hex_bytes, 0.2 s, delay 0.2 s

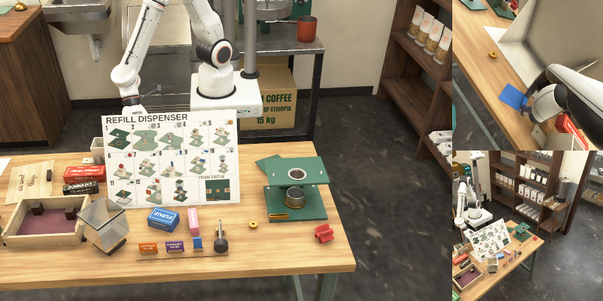R -312 915 1178, -7 100 -3, 43 0 -90, 10, tips 21 44 176, 22 89 177, 9 62 94, -14 58 83, -30 58 75. Base. Camera 940, -2 61 80, 100 3 0

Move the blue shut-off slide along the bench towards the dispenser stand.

98182B7047E97F9733FFF80080080080080080080180D7F37FD812800800800800800800800
